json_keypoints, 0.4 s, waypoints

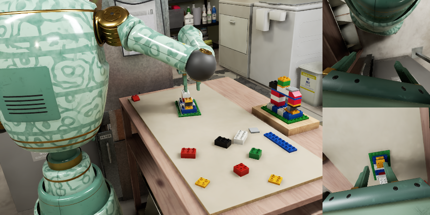R 242 -482 882, 2 0 -100, -20 98 0, 41. L 244 32 661, 0 0 -100, 0 100 0, 110. Base. Camera -903 -473 1321, 91 10 -41, 7 -99 -8
{"right": {"points": [240.1, -481.8, 1002.2, 248.4, -511.3, 882.3, 236.5, -451.9, 882.2]}, "left": {"points": [244.6, 32.3, 781.4, 244.4, 97.5, 661.5, 244.3, -32.5, 661.3]}, "base": [0.0, 0.0, 0.000]}

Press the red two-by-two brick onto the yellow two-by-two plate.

{"right": {"points": [124.9, -563.3, 982.8, 136.3, -593.1, 862.8, 116.3, -532.8, 862.8]}, "left": {"points": [244.3, 32.1, 781.5, 244.1, 97.3, 661.6, 244.1, -32.7, 661.4]}, "base": [-0.1, 0.1, 0.000]}
